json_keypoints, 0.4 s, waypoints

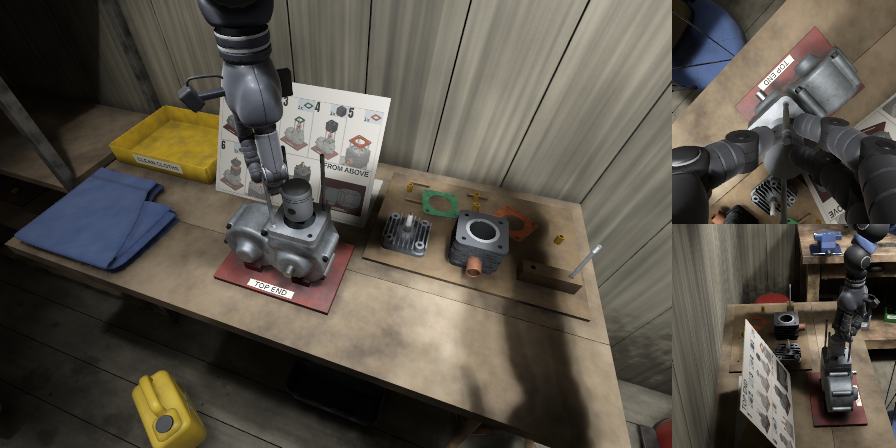R 505 204 280, -1 0 -100, 81 58 0, 14, tips 0 -20 177, 15 18 178, -15 16 178. Base. Camera 133 16 607, 66 14 -74, 21 -98 0
{"arm": {"points": [505.7, 203.2, 400.0, 491.2, 193.7, 280.1, 518.7, 213.5, 280.0], "thumb": [0.0, -19.5, 176.7], "index": [15.2, 17.6, 178.4], "middle": [-15.2, 16.2, 178.2]}, "base": [0.0, 0.0, 0.000]}

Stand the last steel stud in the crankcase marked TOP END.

{"arm": {"points": [504.2, 202.6, 401.8, 489.7, 193.0, 281.9, 517.4, 213.1, 281.8], "thumb": [0.0, -18.8, 176.8], "index": [15.2, 18.0, 177.9], "middle": [-15.2, 17.2, 178.5]}}
